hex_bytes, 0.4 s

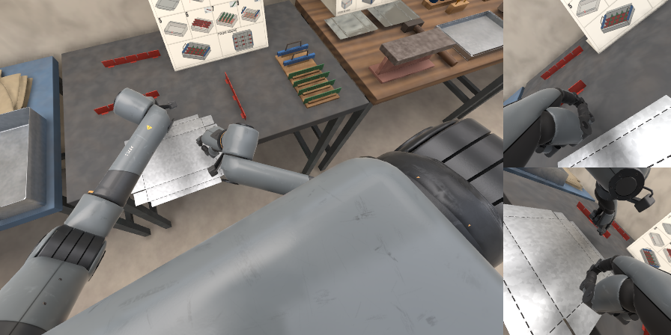R -115 615 330, -3 100 3, -69 -4 72, 0, tips 35 77 94, 30 110 121, 6 40 65, -13 38 60. L -322 623 462, 0 100 -1, 43 -1 -90, 0, tips 35 -77 95, 30 -110 121, 6 -41 64, -13 -38 60. Base. Camera 1458, 0 91 42, 100 0 0

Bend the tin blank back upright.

A764F07FB83E8166C2FFF8008008008008008008008008008008008008147F88008027F27F9FFF800800800800800800800800800800800800800800800
